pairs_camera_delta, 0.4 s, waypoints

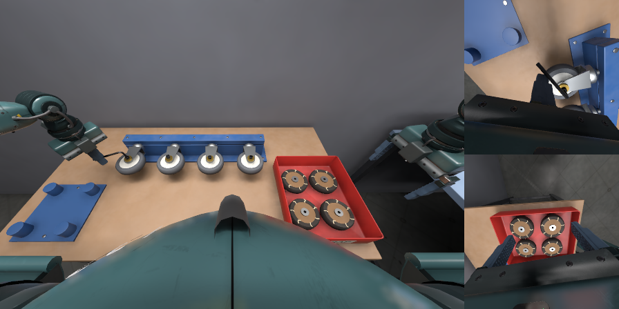R 419 52 405, 0 64 77, 16 76 -63, 109. L -437 20 519, 1 64 77, 55 -65 53, 0. Base. Head 0 50. Camera 548, 0 -64 -76

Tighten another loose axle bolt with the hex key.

R: position x=+0 y=+0 z=+0 | L: position x=-14 y=-39 z=+33 rotation rx=+0.0 ry=-0.2 rz=+0.2 grip=+1 | base forward=+0 left=+0 turn_left=+0.0 | head pan=+0.1 tilt=+0.0
